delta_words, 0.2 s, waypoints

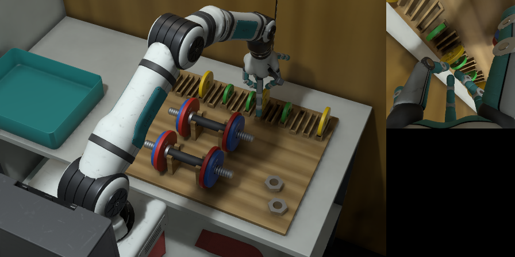R 169 1204 1313, 9 98 17, -89 0 45, 17, tips 0 -18 144, 112 -36 129, 9 13 145, -9 13 145, -112 -36 130. Base. Camera 1354, -2 73 69, 100 3 0

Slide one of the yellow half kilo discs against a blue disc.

R right 8 down 19 away 11 tipaway 1 open 6t500498502i501500500m502504502r498504502l499499499 B500500500
